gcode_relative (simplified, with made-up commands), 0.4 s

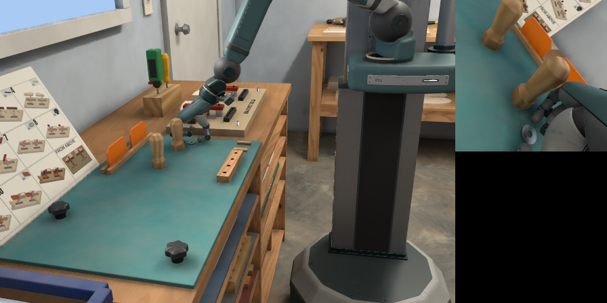R 286 -557 807, 0 0 -100, 37 -93 0, 20, tips 17 22 106, 17 71 108, 6 43 74. Base. Camera 1412 -163 1284, -89 -23 -39, -23 97 -3

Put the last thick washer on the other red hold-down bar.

G91 G1 X-2.1 Y0.6 Z1.6 A0.0 B0.0 C0.0 S20.1
